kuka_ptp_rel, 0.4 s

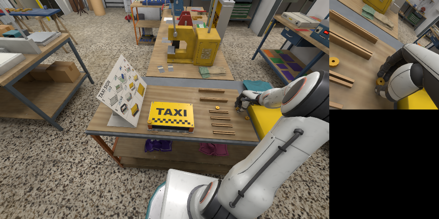R joints 29 28 105 55 26 -88, 675 -224 33, 7 4 -100, 100 -1 7, 21, tips 22 41 178, 34 84 178, 9 82 179, -14 57 94, -30 56 85. Torso joints 507. Base. Head 11 51. Camera 15 171 709, 62 13 -78, 20 -98 0

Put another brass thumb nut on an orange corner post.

GRIP(2.6)
SET_thumb({thumb_x 0.6, thumb_y 8.3, thumb_z -3.0})
SET_index({index_x -0.6, index_y -3.1, index_z -1.4})
SET_middle({middle_x -0.9, middle_y -3.8, middle_z -2.2})
SET_ring({ring_x 0.0, ring_y 0.0, ring_z -1.9})
SET_little({little_x -0.3, little_y 0.0, little_z -2.6})
